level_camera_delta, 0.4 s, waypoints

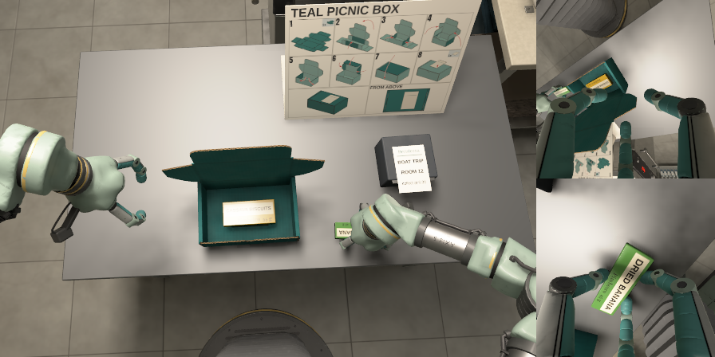R 221 1000 122, 0 100 0, -2 0 -100, 47, tips 0 -35 147, 25 16 145, -25 16 145. L -253 728 157, 21 98 1, -98 21 -6, 60, tips 0 38 147, 33 -19 147, -33 -19 147. Base. Camera 1016, 0 97 25, 100 0 0

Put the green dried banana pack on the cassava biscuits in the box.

R496405501500499500484t500511497i494495498m506494498 L500500500500500500501i500500500m500500500 B500500500
